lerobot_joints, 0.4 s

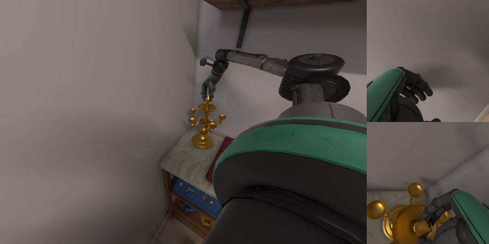R joints -16 105 13 67 109 -74 3, 410 -617 320, -29 20 -94, 88 -32 -35, 24, tips 13 27 124, 24 66 126, 6 64 125, -10 43 56, -22 42 51. L joints -41 12 0 132 3 -54 6, 268 229 -13, -3 4 -100, -100 5 3, 39, tips 15 -20 124, 21 -74 125, 4 -74 126, -12 -75 122, -28 -76 109. Torso joints 377. Base. Head -46 34. Camera 71 -65 603, 57 -59 -57, -72 -70 1
{"right_j1.pos": -16.4, "right_j2.pos": 105.3, "right_j3.pos": 13.2, "right_j4.pos": 66.8, "right_j5.pos": 108.9, "right_j6.pos": -74.3, "right_j7.pos": 3.2, "right_grip.pos": 25, "right_thumb_x.pos": 13.2, "right_thumb_y.pos": 26.8, "right_thumb_z.pos": 124.0, "right_index_x.pos": 23.9, "right_index_y.pos": 66.3, "right_index_z.pos": 126.0, "right_middle_x.pos": 5.9, "right_middle_y.pos": 64.5, "right_middle_z.pos": 125.1, "right_ring_x.pos": -10.4, "right_ring_y.pos": 42.6, "right_ring_z.pos": 55.6, "right_little_x.pos": -21.8, "right_little_y.pos": 41.9, "right_little_z.pos": 50.9, "left_j1.pos": -41.1, "left_j2.pos": 11.9, "left_j3.pos": 0.2, "left_j4.pos": 131.9, "left_j5.pos": 2.9, "left_j6.pos": -54.4, "left_j7.pos": 6.3, "left_grip.pos": 41, "left_thumb_x.pos": 14.8, "left_thumb_y.pos": -19.6, "left_thumb_z.pos": 124.3, "left_index_x.pos": 21.0, "left_index_y.pos": -73.6, "left_index_z.pos": 125.4, "left_middle_x.pos": 4.1, "left_middle_y.pos": -73.6, "left_middle_z.pos": 125.5, "left_ring_x.pos": -12.4, "left_ring_y.pos": -74.6, "left_ring_z.pos": 121.7, "left_little_x.pos": -27.6, "left_little_y.pos": -76.5, "left_little_z.pos": 109.2, "t1.pos": 377.4, "forward.pos": 0.0, "left.pos": 0.0, "turn_left.pos": 0.0, "pan.pos": -45.8, "tilt.pos": 34.1}

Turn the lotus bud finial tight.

{"right_j1.pos": -4.0, "right_j2.pos": 109.0, "right_j3.pos": -1.3, "right_j4.pos": 77.6, "right_j5.pos": 97.2, "right_j6.pos": -75.5, "right_j7.pos": 61.0, "right_grip.pos": 9, "right_thumb_x.pos": 17.9, "right_thumb_y.pos": 42.3, "right_thumb_z.pos": 120.0, "right_index_x.pos": 22.1, "right_index_y.pos": 55.6, "right_index_z.pos": 123.3, "right_middle_x.pos": 5.9, "right_middle_y.pos": 57.2, "right_middle_z.pos": 122.3, "right_ring_x.pos": -10.6, "right_ring_y.pos": 42.7, "right_ring_z.pos": 55.6, "right_little_x.pos": -21.4, "right_little_y.pos": 41.8, "right_little_z.pos": 50.9, "left_j1.pos": -41.1, "left_j2.pos": 12.0, "left_j3.pos": 0.3, "left_j4.pos": 131.8, "left_j5.pos": 3.2, "left_j6.pos": -54.4, "left_j7.pos": 6.3, "left_grip.pos": 41, "left_thumb_x.pos": 14.8, "left_thumb_y.pos": -19.3, "left_thumb_z.pos": 124.5, "left_index_x.pos": 20.9, "left_index_y.pos": -73.8, "left_index_z.pos": 125.5, "left_middle_x.pos": 4.1, "left_middle_y.pos": -73.7, "left_middle_z.pos": 125.2, "left_ring_x.pos": -12.5, "left_ring_y.pos": -75.0, "left_ring_z.pos": 121.7, "left_little_x.pos": -27.5, "left_little_y.pos": -76.6, "left_little_z.pos": 109.1, "t1.pos": 377.5, "forward.pos": -0.1, "left.pos": 0.0, "turn_left.pos": 0.0, "pan.pos": -45.7, "tilt.pos": 34.1}
